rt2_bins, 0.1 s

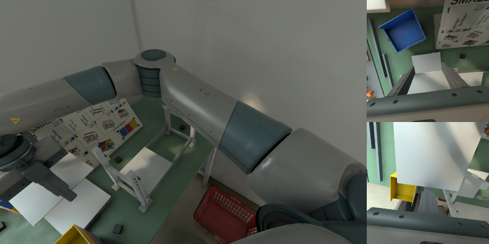R 411 177 252, -14 -11 -98, 58 -81 1, 0. L 570 290 255, -3 -2 -100, 58 -81 0, 81. Base. Head -26 45. Camera 130 -31 699, 64 -31 -70, -44 -90 0

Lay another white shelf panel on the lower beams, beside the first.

0 127 120 141 128 128 128 255 127 120 141 128 128 128 95 128 128 128 128 128
